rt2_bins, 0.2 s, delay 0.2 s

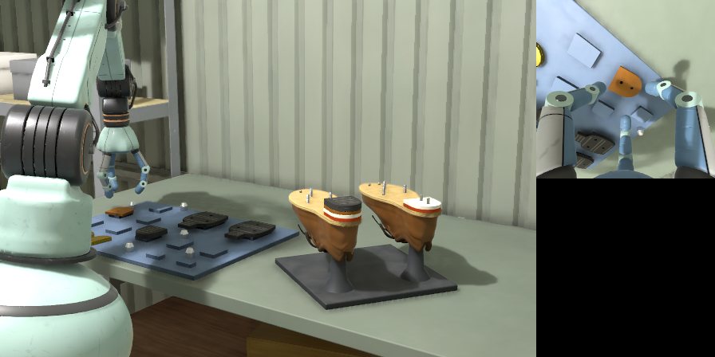R 445 376 857, 0 0 -100, 99 15 0, 64, tips 0 -40 147, 35 20 147, -34 20 147. Base. Camera -780 -982 1295, 78 59 -23, 60 -80 -1

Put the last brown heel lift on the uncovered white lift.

0 128 128 126 128 128 128 140 128 128 128 128 128 128 128 128 128 128 128 128
